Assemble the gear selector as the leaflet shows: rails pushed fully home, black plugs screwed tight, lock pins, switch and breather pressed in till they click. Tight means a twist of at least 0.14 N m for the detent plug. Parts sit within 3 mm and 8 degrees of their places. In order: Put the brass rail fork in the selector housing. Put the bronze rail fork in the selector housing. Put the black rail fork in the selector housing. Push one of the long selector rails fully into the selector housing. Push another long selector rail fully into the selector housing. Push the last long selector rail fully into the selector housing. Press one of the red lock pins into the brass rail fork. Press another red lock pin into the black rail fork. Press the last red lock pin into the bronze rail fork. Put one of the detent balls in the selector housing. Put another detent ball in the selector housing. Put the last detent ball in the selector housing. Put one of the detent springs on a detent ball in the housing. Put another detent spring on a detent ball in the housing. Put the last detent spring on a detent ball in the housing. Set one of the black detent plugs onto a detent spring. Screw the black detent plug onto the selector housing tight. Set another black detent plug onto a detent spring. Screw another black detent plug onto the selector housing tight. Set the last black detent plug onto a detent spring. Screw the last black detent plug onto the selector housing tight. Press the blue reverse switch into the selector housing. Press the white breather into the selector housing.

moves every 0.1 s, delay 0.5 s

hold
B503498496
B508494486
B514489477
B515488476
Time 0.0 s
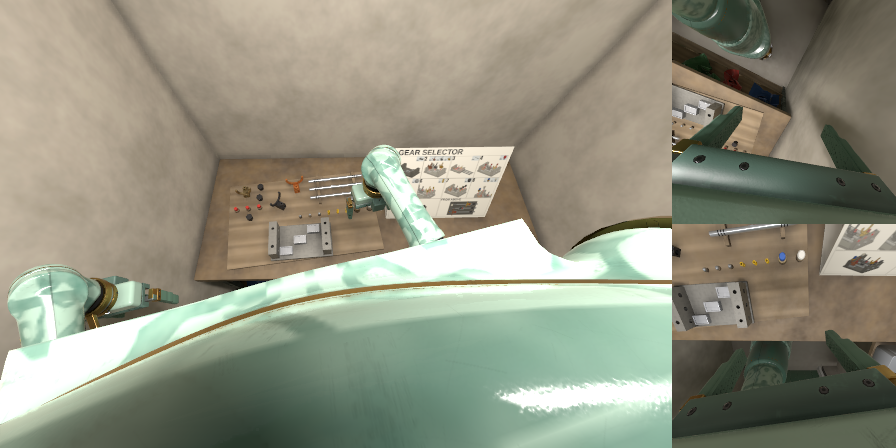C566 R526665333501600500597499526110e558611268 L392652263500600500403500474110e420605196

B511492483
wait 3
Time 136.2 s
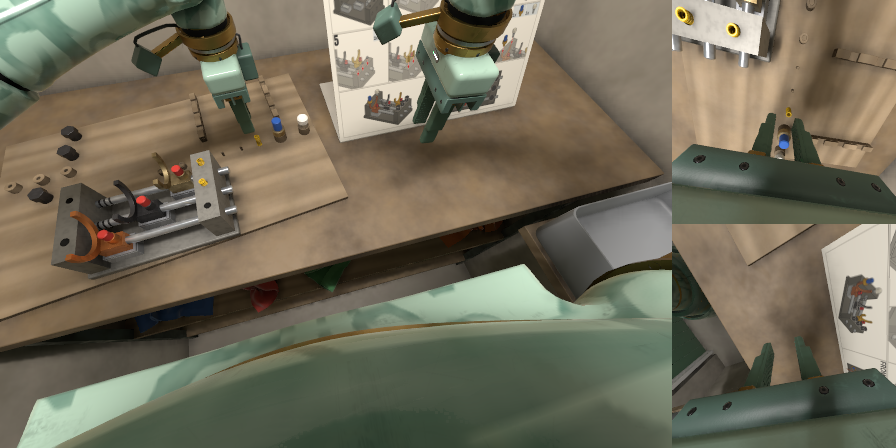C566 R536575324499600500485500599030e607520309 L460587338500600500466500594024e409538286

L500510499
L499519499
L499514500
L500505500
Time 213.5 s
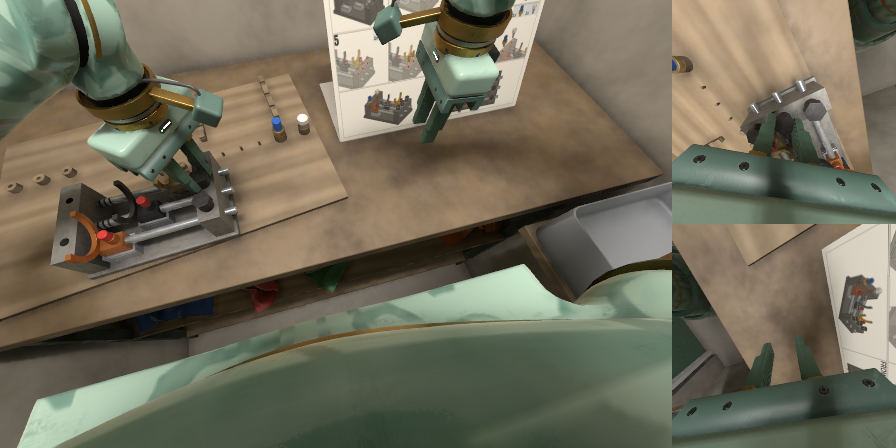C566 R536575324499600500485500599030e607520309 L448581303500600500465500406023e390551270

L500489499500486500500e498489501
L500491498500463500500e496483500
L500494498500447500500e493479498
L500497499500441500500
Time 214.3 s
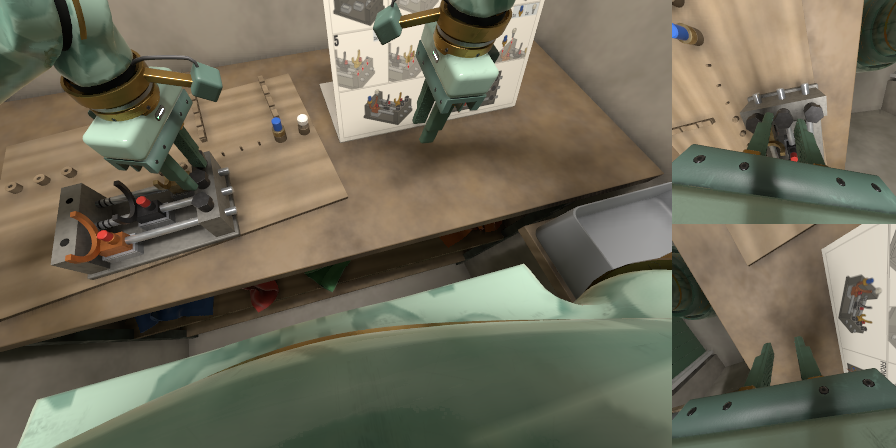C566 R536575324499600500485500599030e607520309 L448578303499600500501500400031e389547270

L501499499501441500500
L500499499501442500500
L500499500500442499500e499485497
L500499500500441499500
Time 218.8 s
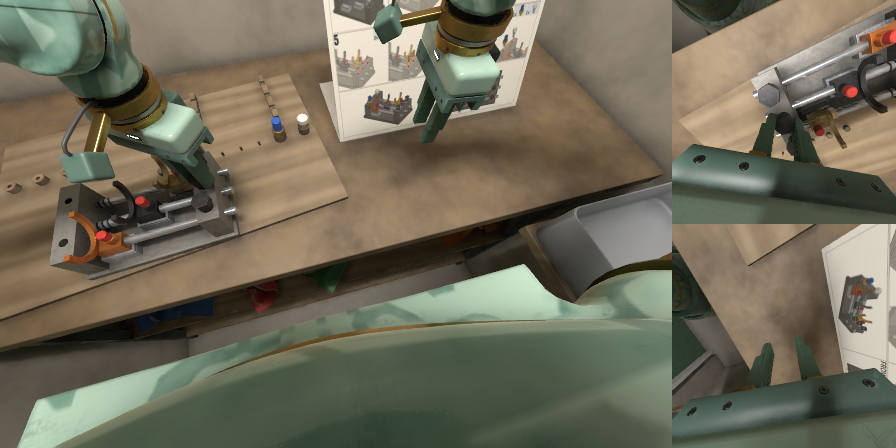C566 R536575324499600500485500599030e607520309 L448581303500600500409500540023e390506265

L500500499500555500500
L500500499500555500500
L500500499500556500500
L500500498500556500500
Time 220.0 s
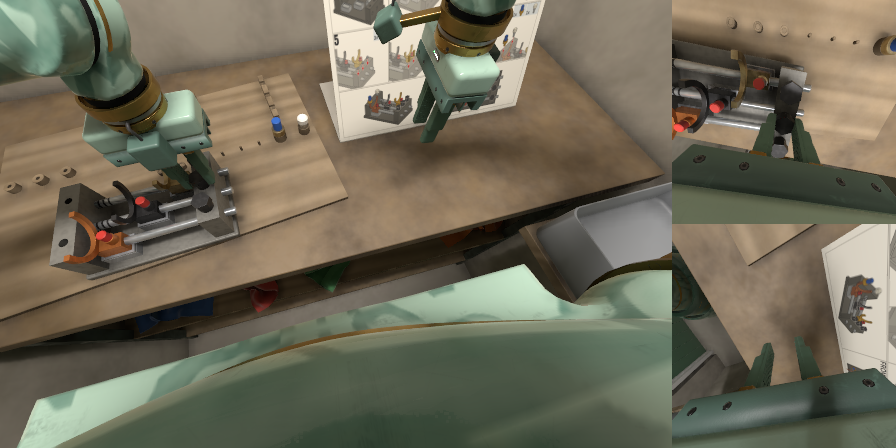C566 R536575324499600500485500599030e607520309 L448581303500600500598500518023e385530267

L500500499500555500500
L500500499500556500500
L500500499500556500500
L500500499500555500500e507521501
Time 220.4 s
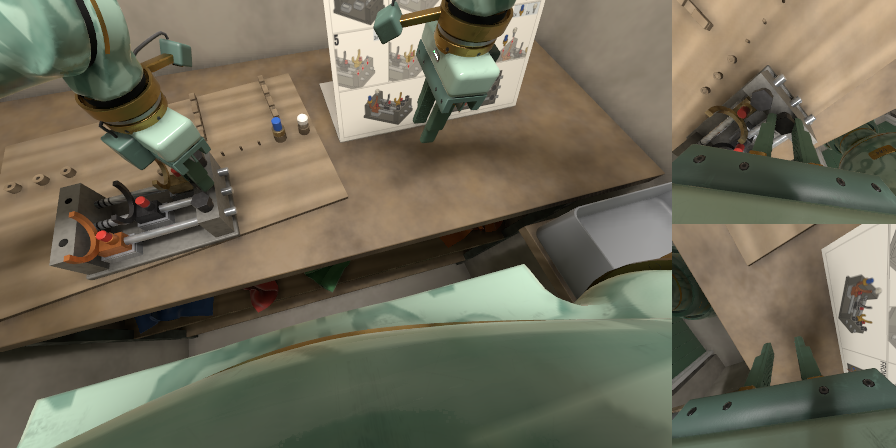C566 R536575324499600500485500599030e607520309 L448581303500600500578500438023e386537268

L500500499500543500500
L500500499500521500500
hold
hold
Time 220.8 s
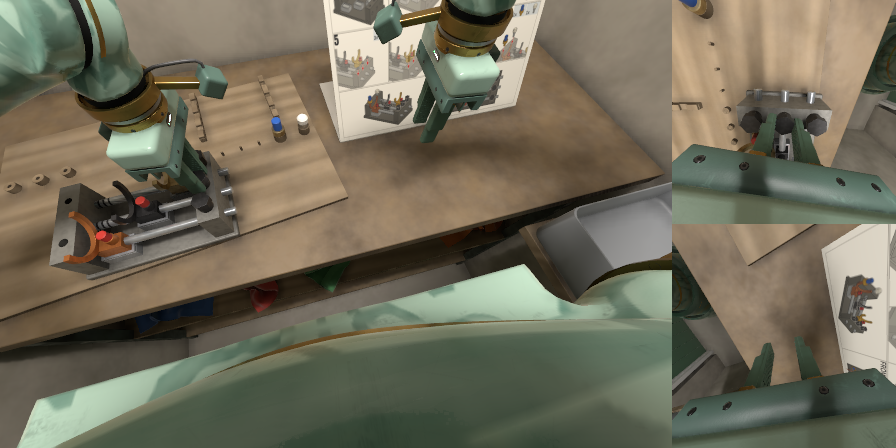C566 R536575324499600500485500599030e607520309 L448581303500600500505500400023e387545269

L500500499500502500510
L500500499500502500508
hold
hold
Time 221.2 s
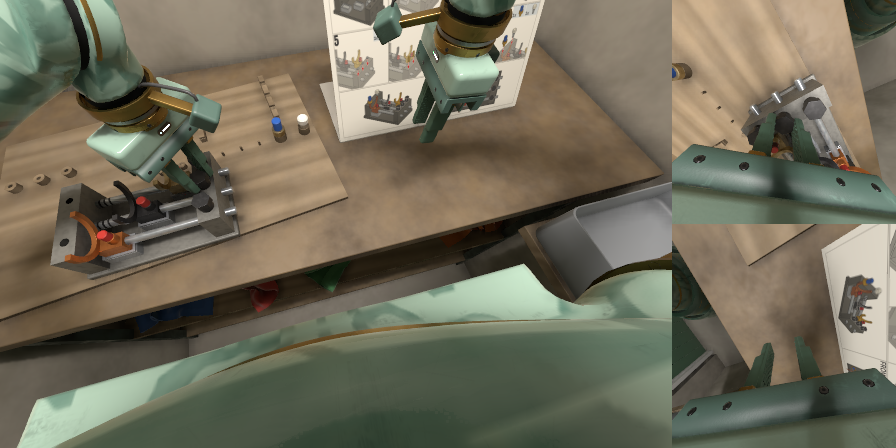C566 R536575324499600500485500599030e607520309 L448582303500600500459500409024e389552269

L500498499
L500489499500497500500
L501481501500490500500
L505481508500473500500
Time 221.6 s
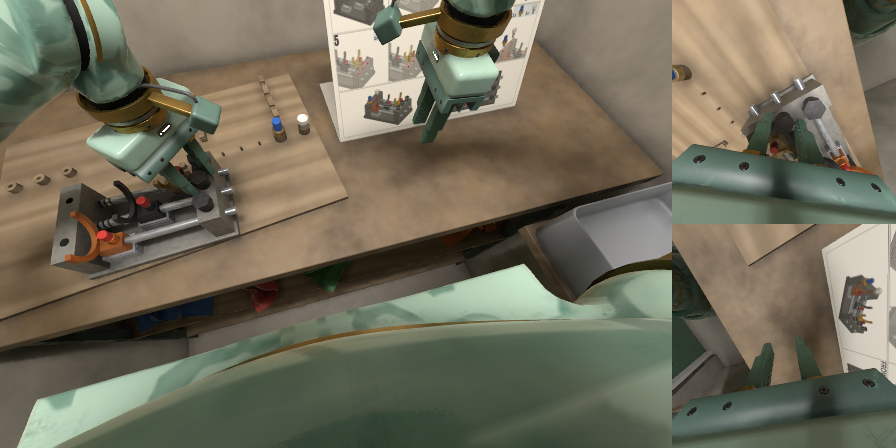C566 R536575324499600500485500599030e607520309 L448582303500600500458500409032e389552269

L510486515500456500500
L512490519500449500500
L513494521500447500500
L514497522500447500500e515483513
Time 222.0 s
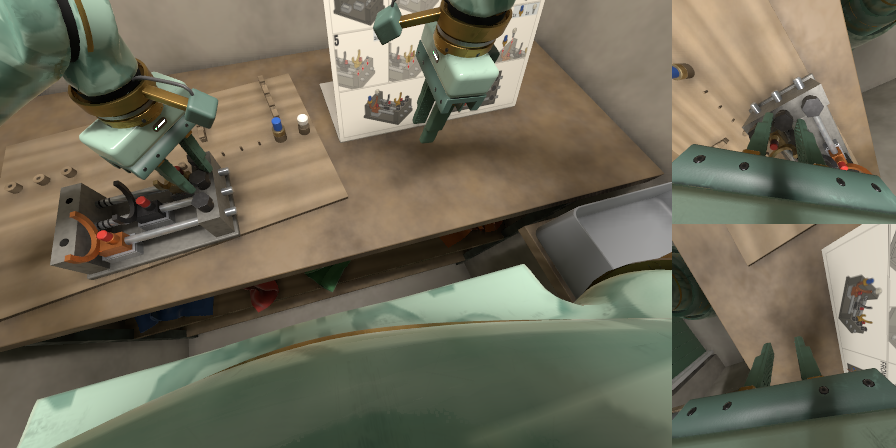C566 R536575324499600500485500599030e607520309 L448579303500600500461500408032e389550269

L514499522501447499500
L514499523501446500500
L513499522500446500500
L514499522501447500500
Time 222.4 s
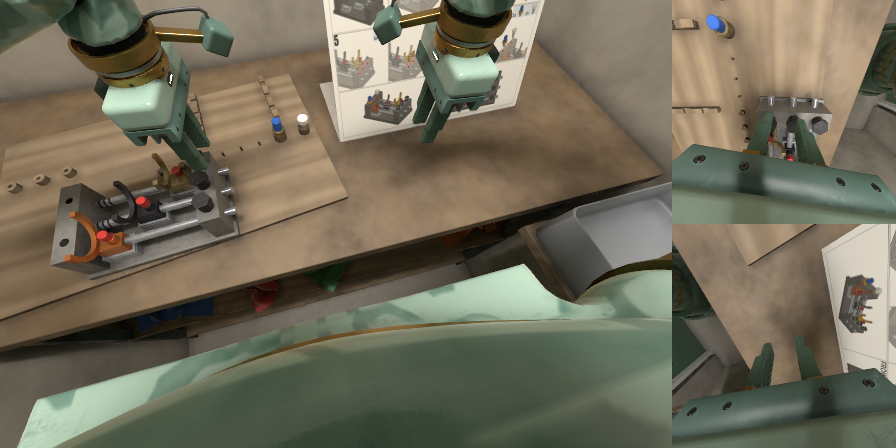C566 R536575324499600500485500599030e607520309 L452573310499600500525500403032e392538274

L514500522501448500500
L514500523501447500500
L514500523501447500500
L514501522501446500500
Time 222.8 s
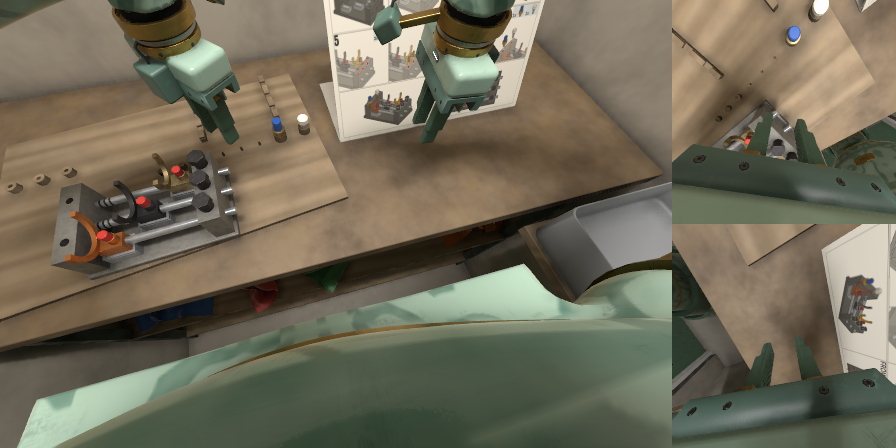C566 R536575324499600500485500599030e607520309 L458573320500600499588500453032e399530280

L513504522500447499500
L512509520500447499500
L511514518500447500500
L508519513501448500500
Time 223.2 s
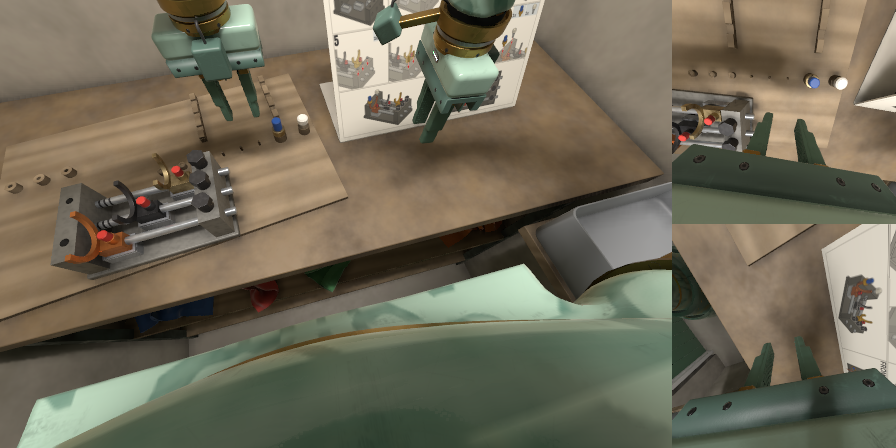C566 R536575324499600500485500599030e607520309 L464573331500600499595500531032e408522284

L505521509501450500500
L503518505500459500500e510498502
L501513501500472500500
L500506500501486500500
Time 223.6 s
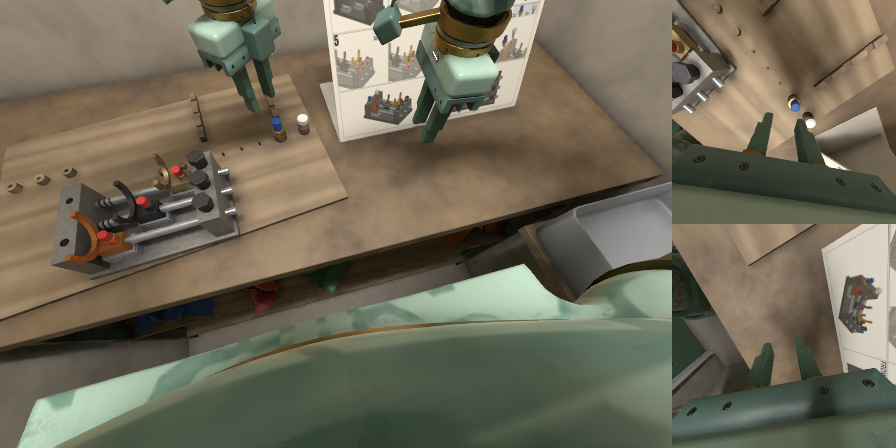C566 R536575324499600500485500599030e607520309 L469576340501600499541500591032e418517288

L500501499500495500500
hold
hold
L500508499500501500504
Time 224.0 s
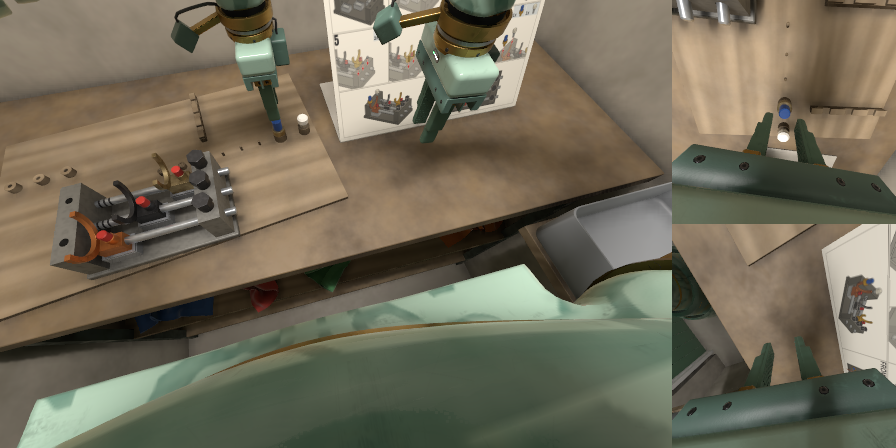C566 R536575324499600500485500599030e607520309 L472584344500600500475500597032e425517290

L500516499
L500518500
L500517500
L500510499501500500500
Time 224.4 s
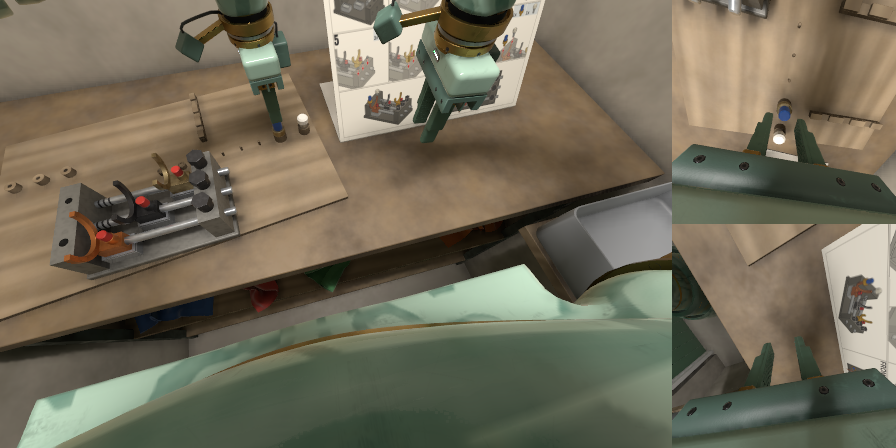C566 R536575324499600500485500599030e607520309 L471585344500600500467500594032e425516290

hold
hold
hold
L500499500500500500465
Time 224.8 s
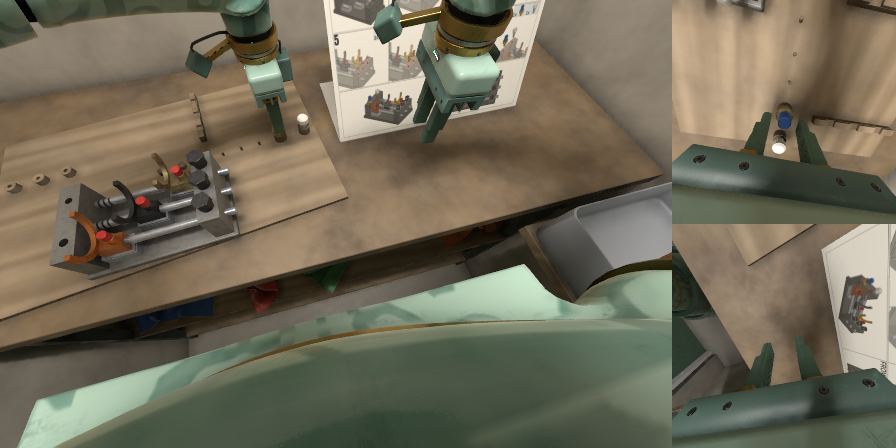C566 R536575324499600500485500599030e607520309 L471592344500600500468500595036e425520291

hold
hold
hold
L500497499
L499486499
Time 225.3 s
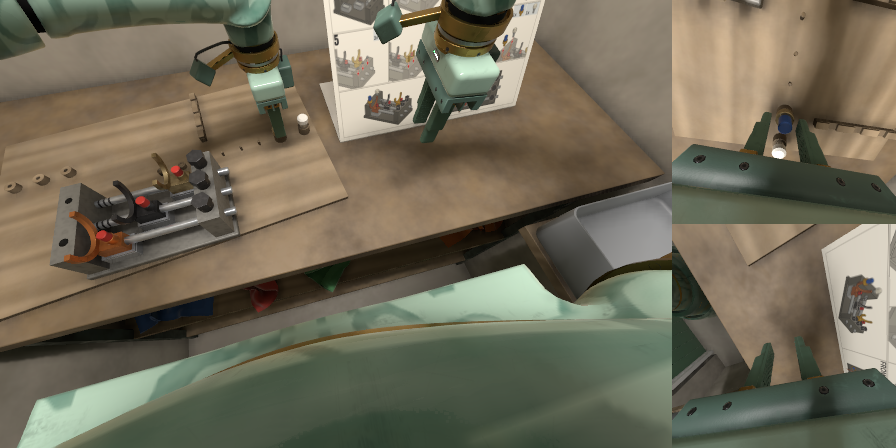C566 R536575324499600500485500599030e607520309 L471594344500600501468499595036e425521291

L497472497
L488460489
L478454478e473464481
L467460467
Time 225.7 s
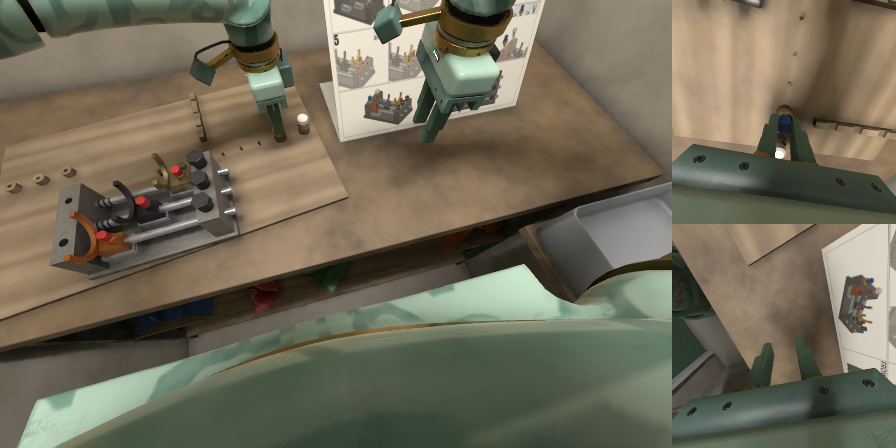C566 R536575324499600500485500599030e607520309 L471593344500600501468500595017e425521291

L459471460
L454482456
L452490454
L452495453
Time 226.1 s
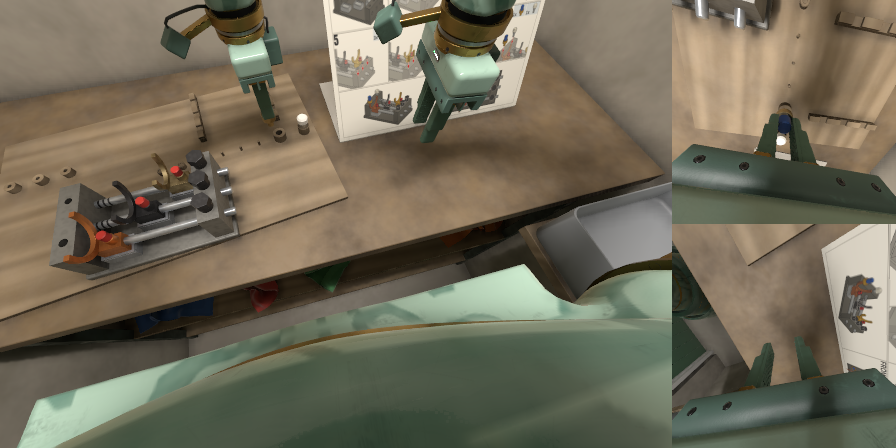C566 R536575324499600500485500599030e607520309 L468580341500600501468499595017e421515288

L452497454
L451499454
L451500453
L452501453
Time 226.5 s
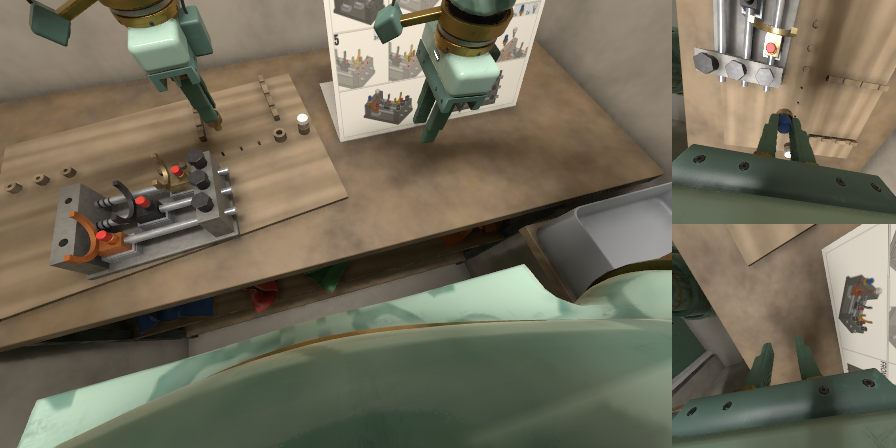C566 R536575324499600500485500599030e607520309 L450569323501600502468499595017e402503274

L453501453e472520439
L453501454e478524437
L456503458
L473513473
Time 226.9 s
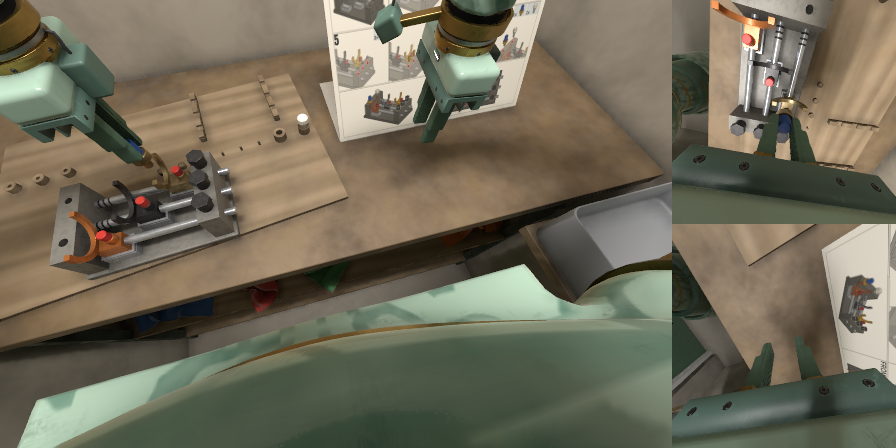C566 R536575324499600500485500599030e607520309 L429568303501600502468499595017e382504253

L490521489
L498516497
hold
hold
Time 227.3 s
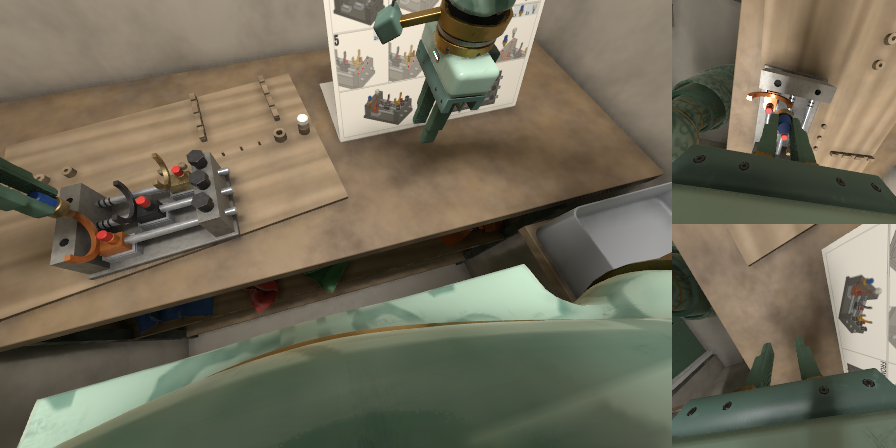C566 R536575324499600500485500599030e607520309 L409569283501600502468499595017e369514226

hold
hold
hold
L500500501
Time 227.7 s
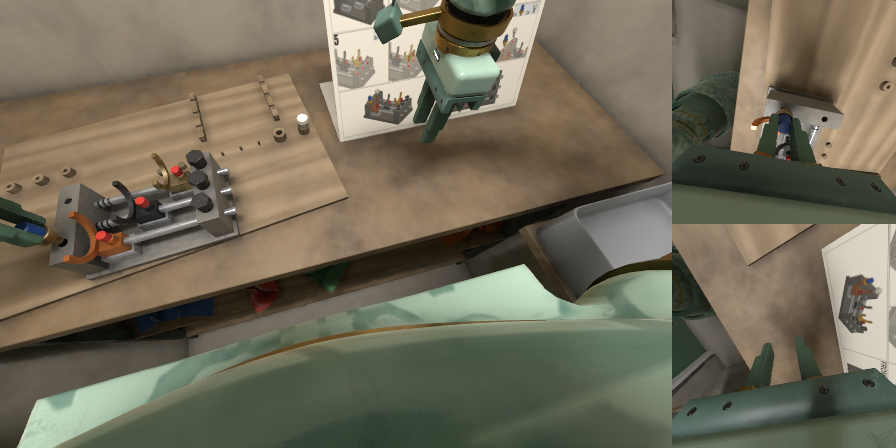C566 R536575324499600500485500599030e607520309 L404575278501600500468500595017e367522216

hold
hold
hold
L500500499500500501500
L501501499499500502500
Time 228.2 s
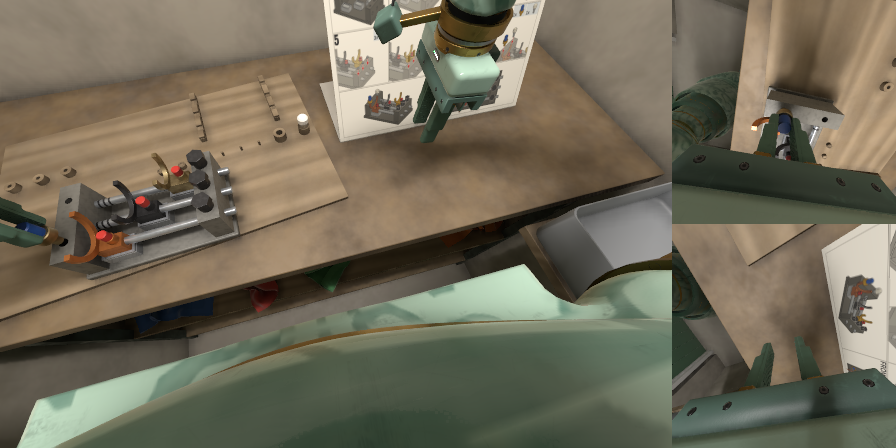C566 R536575324499600500485500599030e607520309 L404575278501600501468500595017e367522216

L501503499
L500505499
L500508499
L500510500
L500506500
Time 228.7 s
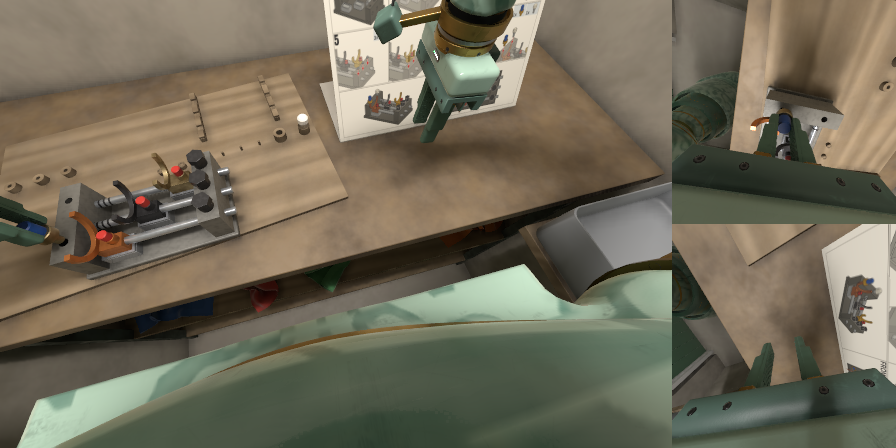C566 R536575324499600500485500599030e607520309 L404575279500600501468499595017e367522216

hold
L500500500
hold
L500500500
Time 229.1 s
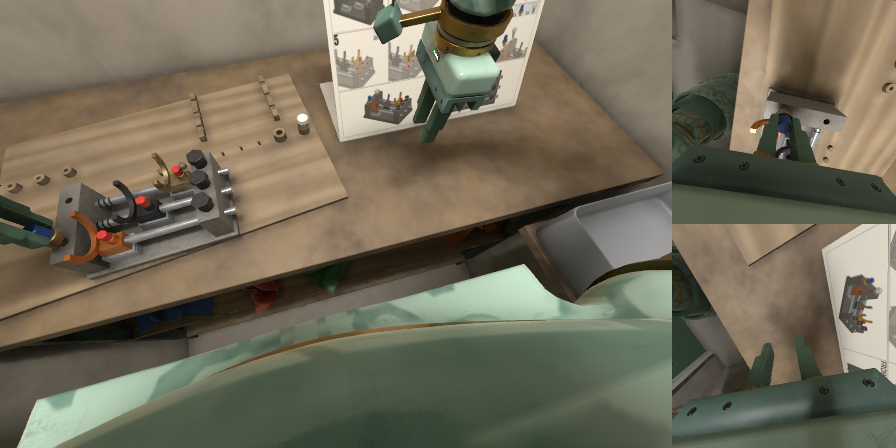C566 R536575324499600500485500599030e607520309 L404577278499600500468500595017e367522218

L500503500
L500507500
L500509500
L500513500
L500514500
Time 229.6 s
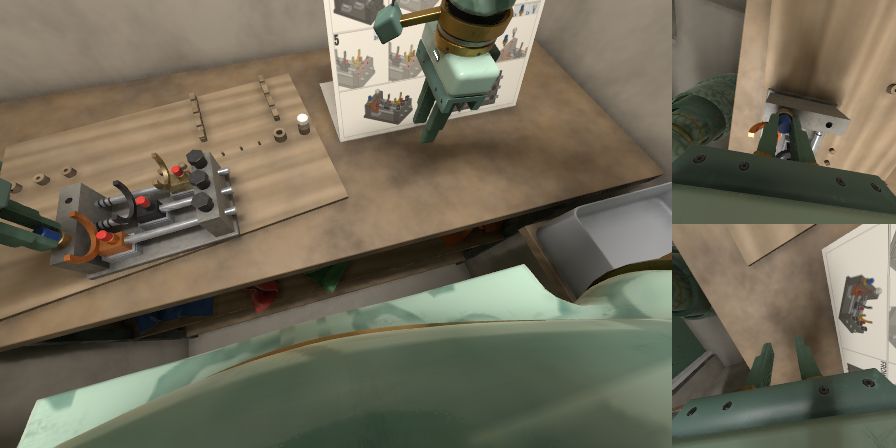C566 R536575324499600500485500599030e607520309 L404579278499600499468500595017e367523217

L500513500
hold
hold
L500505500
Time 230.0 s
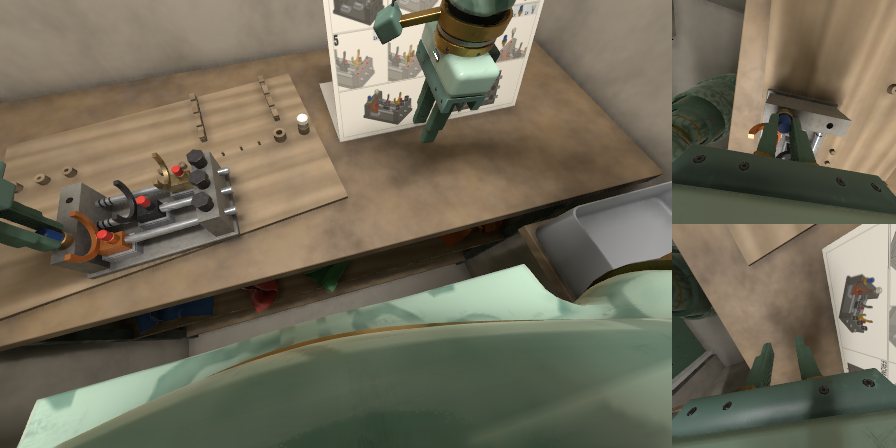C566 R536575324499600500485499599030e607520310 L404580279499600500468500595017e366523218

L500499500
L500497500
hold
hold
hold
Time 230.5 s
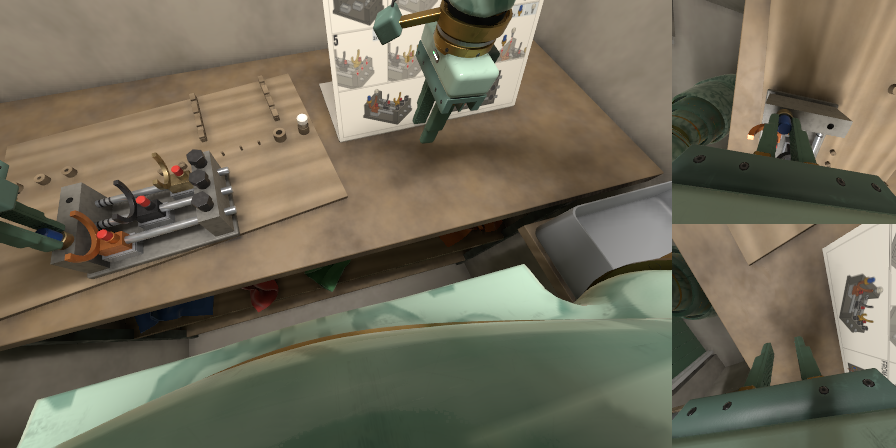C566 R536575324499600500485499599030e607520310 L404581279498600500468500595017e366523218

hold
L500497501500500500521
hold
hold
L500500499
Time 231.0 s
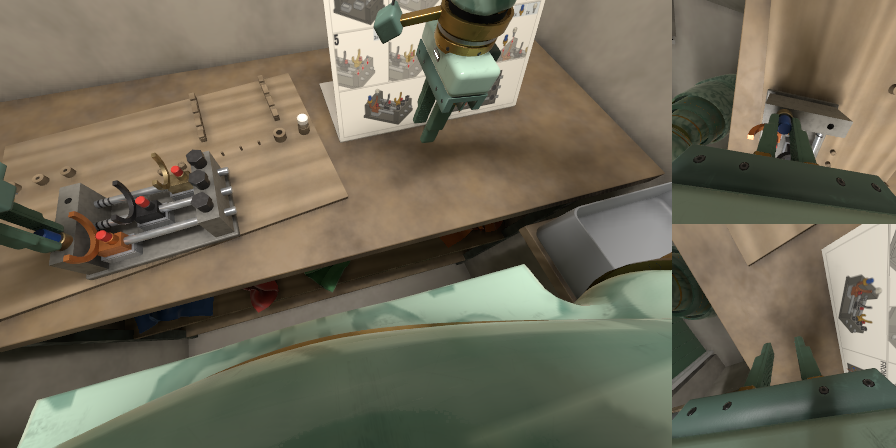C566 R536575324499600500485500599030e607520309 L404580278499600500468500595017e367523217

L502495501500499500500
L507487505
L519486516500497500500
L536492531500493500500e513468548
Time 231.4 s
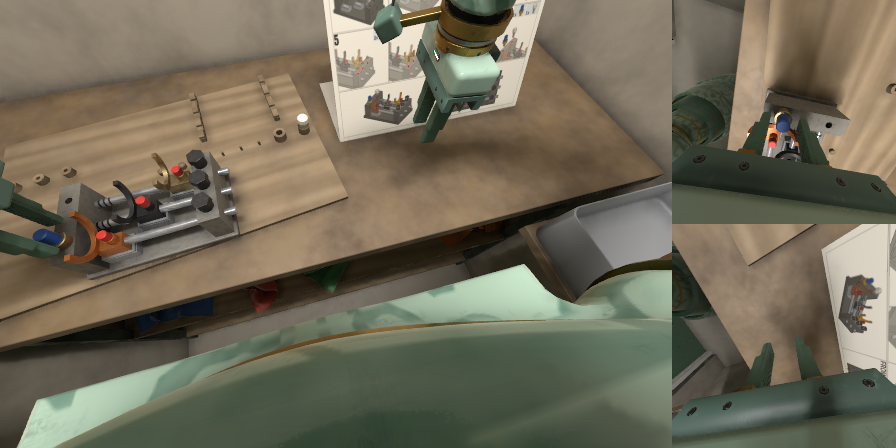C566 R536575324499600500485500599030e607520309 L404580279499600500468500595038e367523218

L547497541500491500500
L551499544501491499500
L552500544501491499500
L551500543501491499500
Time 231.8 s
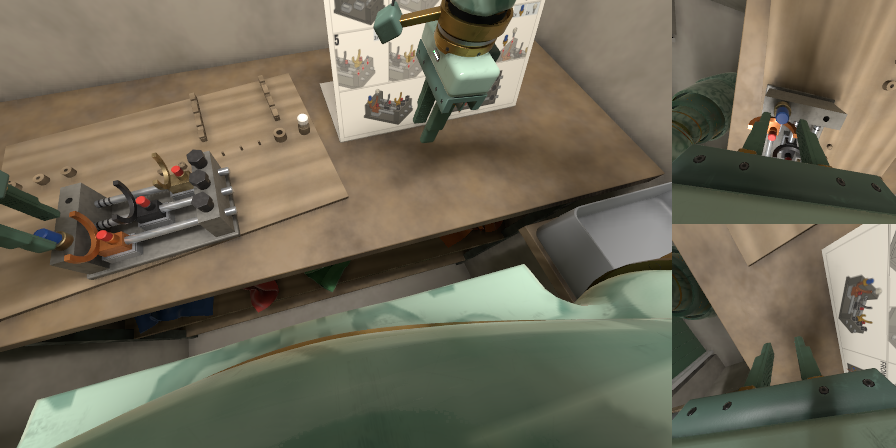C566 R536575324499600500485500599030e607520309 L407576281499600500467500594038e367521219

L552499544501491499500
L551500544501491499500
L551500544501491499500
L551500544502491499500
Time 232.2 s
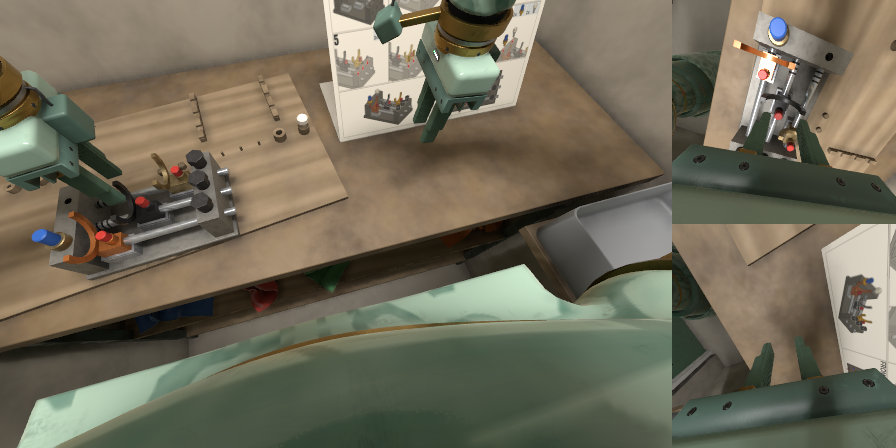C566 R536575324499600500485500599030e607520309 L426575298498600499455500589038e376508244

L551500544502491499500e554504534
L551502544501491499500e559509532
L550509543501490499500e561517528
L548517542502491499500
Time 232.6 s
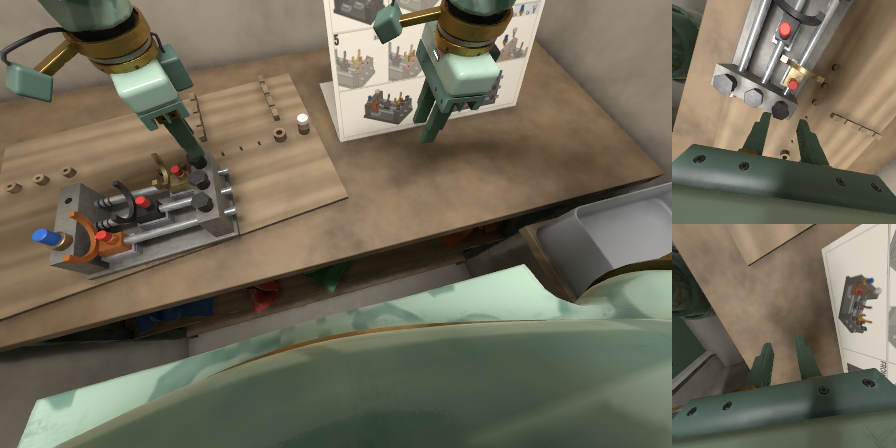C566 R536575324499600500485500599030e607520309 L448575318499600499443500582038e395503268

L537524533502492499500e548535519
L521528518501494499500e525532510
L507524507
L501511502
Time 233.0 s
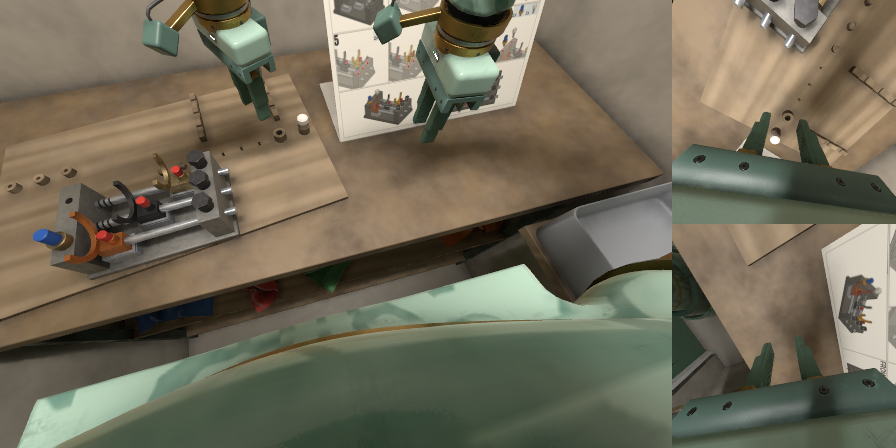C566 R536575324499600500485499599030e607520309 L470576338499600499432500573038e419505284

hold
L500500500501500500500
hold
hold
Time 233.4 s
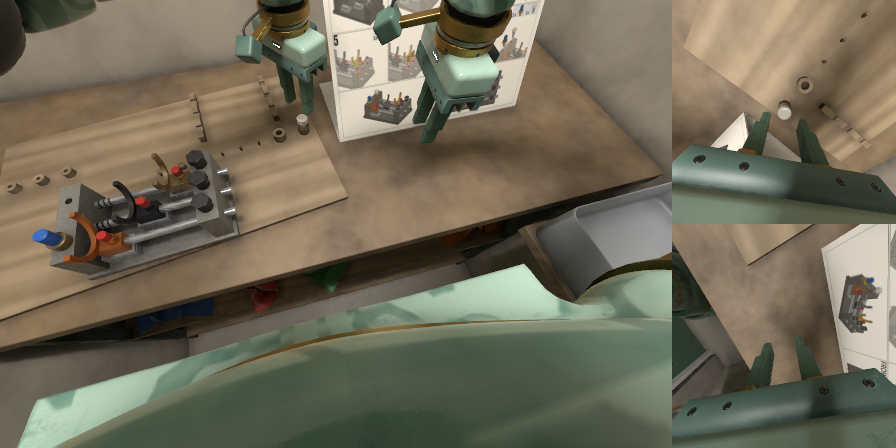C566 R536575324499600500485500599030e607520309 L483586349500600499425501566038e439519292

L500506499
L500513499
L499516500
L499515500
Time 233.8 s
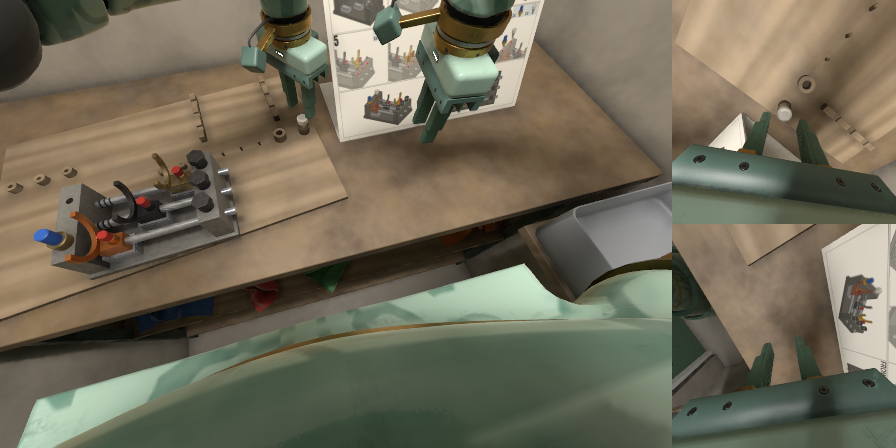C566 R536575324499600500485500599030e607520309 L484588350500600500425500566038e440521293

L500509499
hold
hold
hold
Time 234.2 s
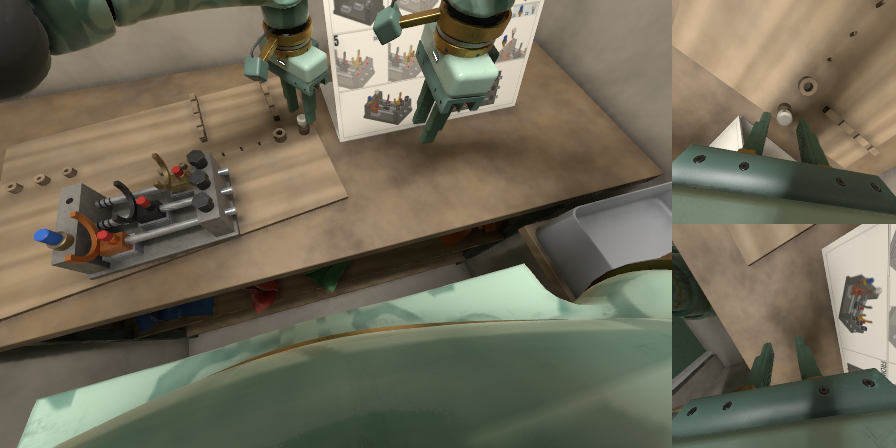C566 R536575324499600500485500599030e607520309 L483592350500600500425500566038e440522293

hold
L500499500500500500462
hold
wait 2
L500492499
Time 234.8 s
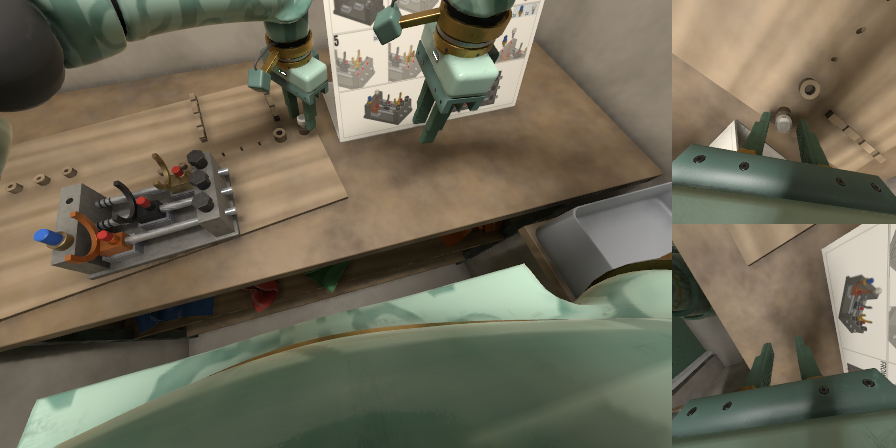C566 R536575324499600500485500599030e607520309 L483595350501600500425500566038e440525294

L499479499
L491466494500503500500
L478458485500507500500
L464460477500508500500e456465484
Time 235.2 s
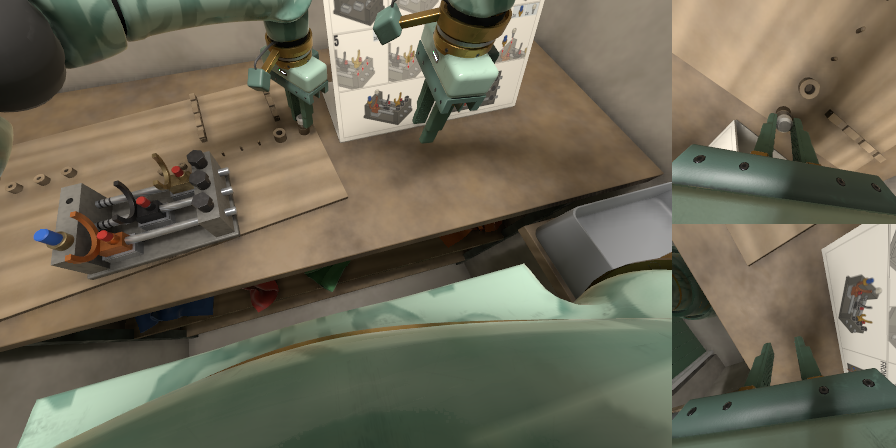C566 R536575324499600500485500599030e607520309 L483595350501600500425500566021e440525294

L453470470499508500500
L447480466499509500500
L444487465499509501500
L443493464499509501500
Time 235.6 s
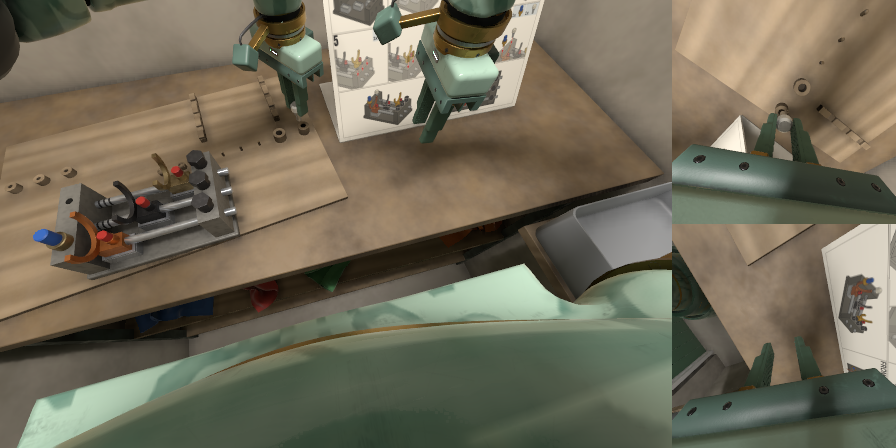C566 R536575324499600500485500599030e607520309 L480585348500600501427500568021e437520293

L443496463499509500500
L443498463499509500500
L443500464499509501500
L443501464499509501500
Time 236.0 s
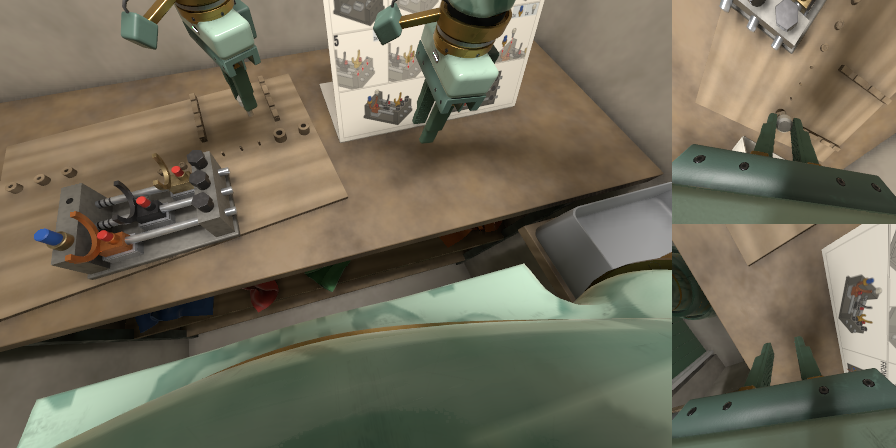C566 R536575324499600500485500599030e607520309 L460573335501600502436499577021e414508283

L443502464499509500500
L443504464499509500500
L444505464499509501500e475515448
L452507469499508501500
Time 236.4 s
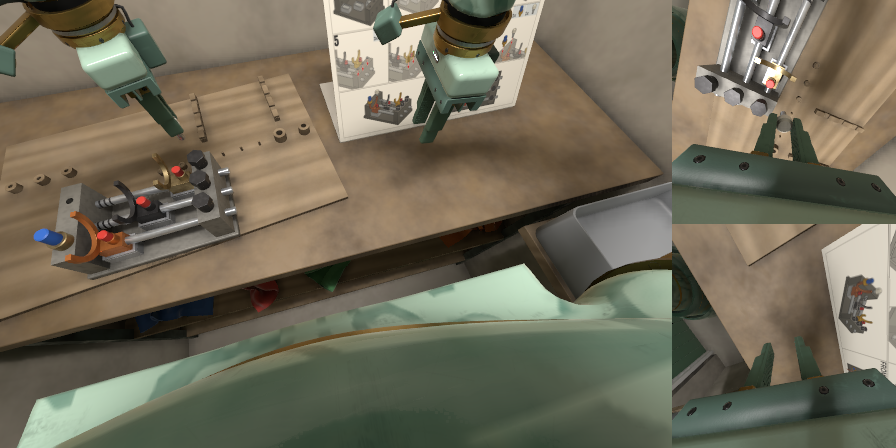C566 R536575324499600500485500599030e607520309 L436571319501600502447499585021e391508267

L465511477499506501500
L478510486499504501500
L491505494
hold
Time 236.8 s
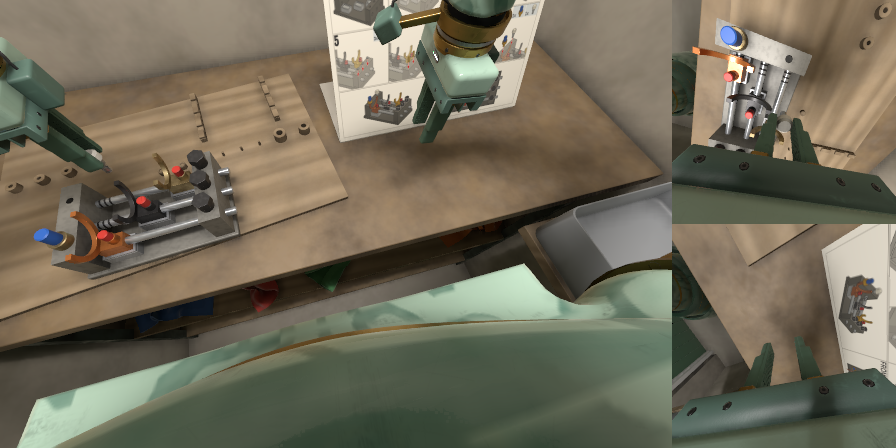C566 R536575324499600500485500599030e607520309 L411573304502600501460499591021e374515245

hold
hold
L500502499
L501503500500500501500
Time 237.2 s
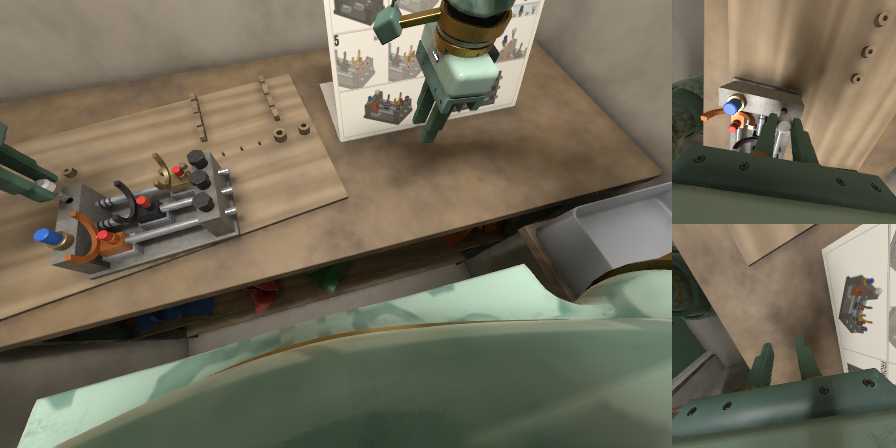C566 R536575324499600500485500599030e607520309 L398576295501600501467500594021e368521229

L501504500
L501505500
L500508499
L500511499
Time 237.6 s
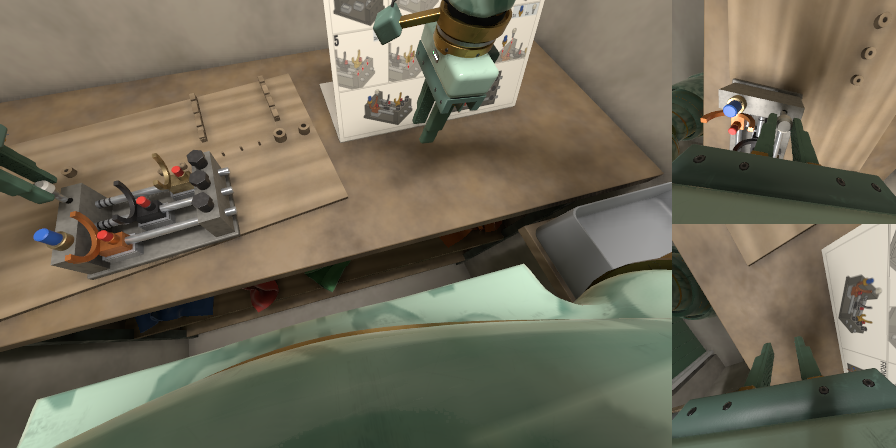C566 R536575324499600500485500599030e607520309 L398576295501600501467500594021e368521229

L500512500499500500500
L499512500
hold
hold
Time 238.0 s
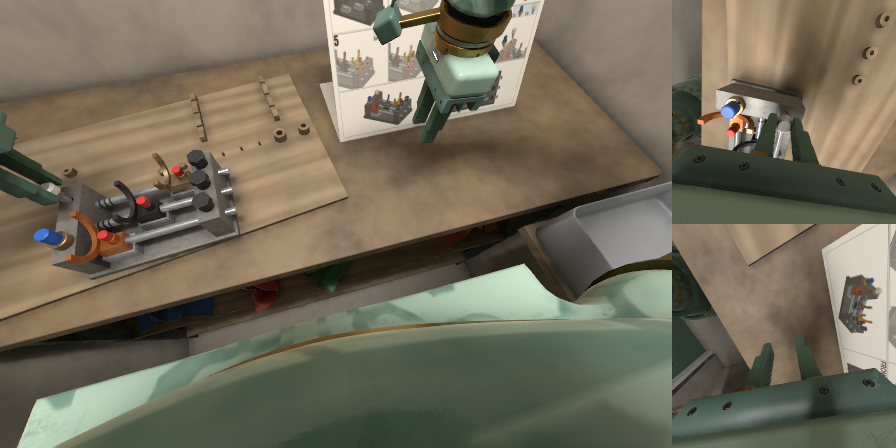C566 R536575324499600500485499599030e607520310 L398578295499600501467499594021e368521230

L498512499
L498516499
L498518499
L498515499
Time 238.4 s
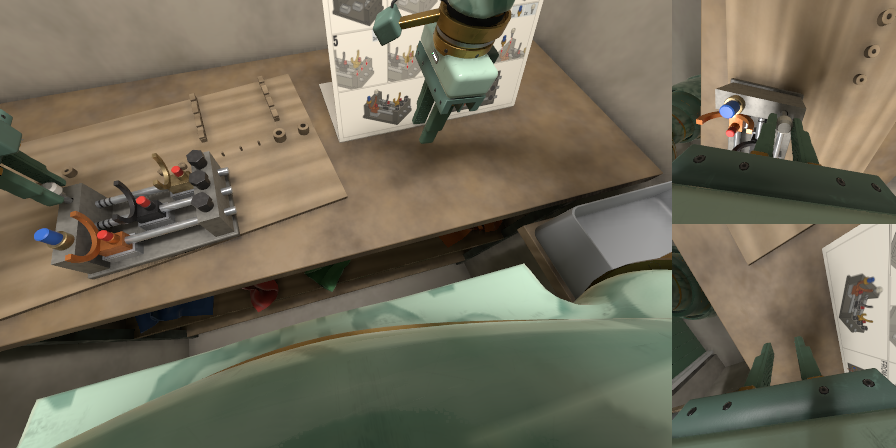C566 R536575324499600500485500599030e606520310 L398579296499600500467500595021e368521231

L500504499
L500504499
hold
hold
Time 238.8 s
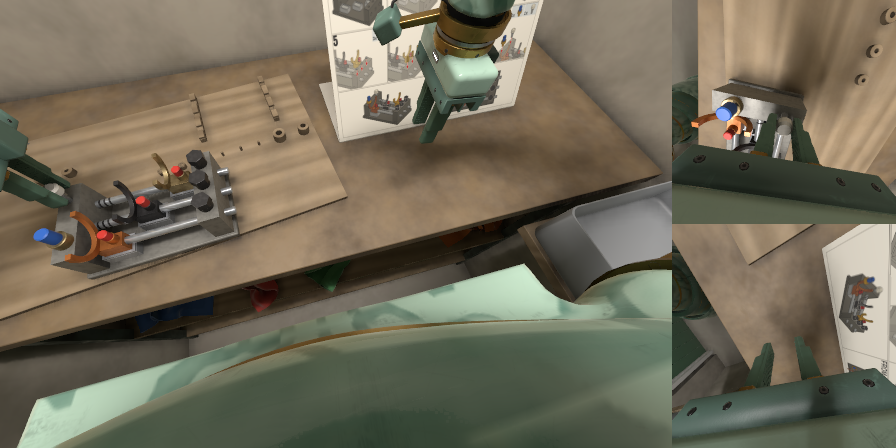C566 R536575324499600500485500599030e607520309 L398582295499600500467500595021e368522230

L500501499
L500498499
L500497499
hold
hold
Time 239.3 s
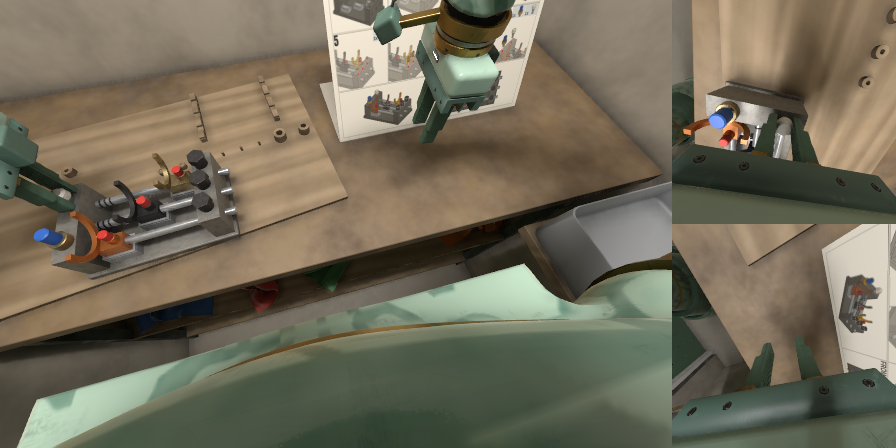C566 R536575324499600500485500599030e607520309 L398584295499600500467500594021e368523230

L500497499500500500530
hold
hold
hold
L500495501
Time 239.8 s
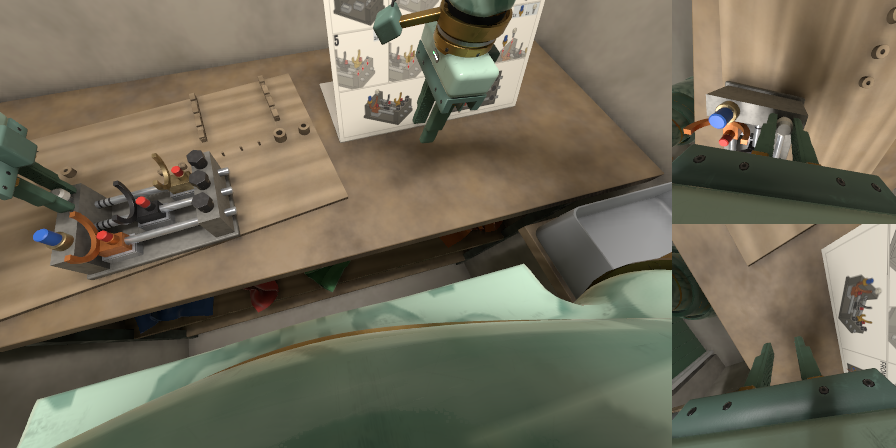C566 R536575324499600500485500599030e607520309 L398583295499600500467500594021e368523230

L500485501
L498480512
L495481531
L493486545500500499500
